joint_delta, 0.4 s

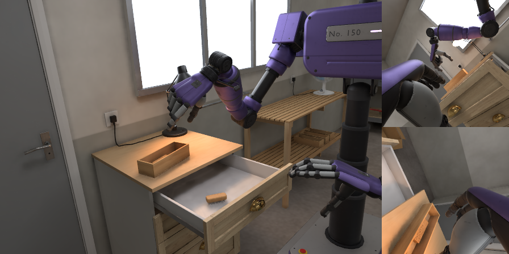R joints 28 19 -5 120 -2 -102 -19, 757 -524 340, 11 -53 -84, 98 18 2, 88, tips 26 4 218, 27 160 219, 11 76 130, -17 70 116, -37 68 104. L joints 35 47 -83 103 31 22 5, 564 22 93, 36 -70 -62, -14 61 -78, 168, tips 26 19 216, 37 -182 218, 7 -183 219, -22 -184 213, -49 -181 180. Torso joints 593. Camera 1554 449 710, -63 -71 -30, -73 68 -7

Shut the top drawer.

R501500499500499498500501t500500500i500500500m500500499r500500500l500500500 L522437450388404541454500t500500500i500500500m500500500r500500500l500500500
